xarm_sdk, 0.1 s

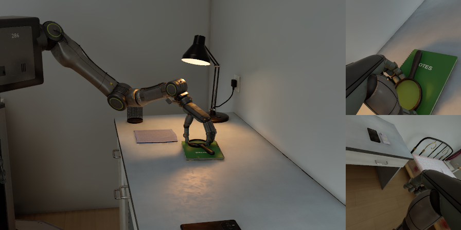R 688 -495 179, 0 0 -100, 100 0 0, 114, tips 18 -13 147, 25 124 148, 5 125 149, -15 125 145, -33 123 122. L 781 438 31, 4 -8 -100, -99 -15 -2, 77, tips 17 -8 148, 25 -102 149, 5 -103 149, -15 -96 145, -33 -99 130. Camera 1739 -1143 655, -55 79 -27, 82 57 0
right.set_servo_cartesian([687.6, -495.4, 179.4, -179.9, 0.0, 90.0])
right.set_gripper_position(850)
right.move_thumb(17.8, -12.7, 147.0)
right.move_index(25.1, 124.1, 148.4)
right.move_middle(4.7, 124.6, 149.1)
right.move_ring(-14.9, 125.1, 144.7)
right.move_little(-33.4, 123.0, 122.4)
left.set_servo_cartesian([780.8, 437.7, 31.1, -178.7, -5.0, -81.7])
left.set_gripper_position(571)
left.move_thumb(17.4, -8.0, 148.0)
left.move_index(25.0, -102.4, 149.3)
left.move_middle(4.6, -102.6, 149.1)
left.move_ring(-14.7, -96.0, 144.9)
left.move_little(-33.0, -98.6, 130.0)

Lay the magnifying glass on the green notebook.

right.set_servo_cartesian([687.5, -495.4, 179.6, -179.9, 0.0, 90.0])
left.set_servo_cartesian([781.1, 437.2, 31.6, -178.8, -4.9, -81.7])
left.set_gripper_position(460)
left.move_thumb(18.0, -22.0, 147.5)
left.move_index(24.5, -92.9, 148.8)
left.move_middle(5.1, -98.1, 148.6)
left.move_little(-33.0, -98.8, 130.0)
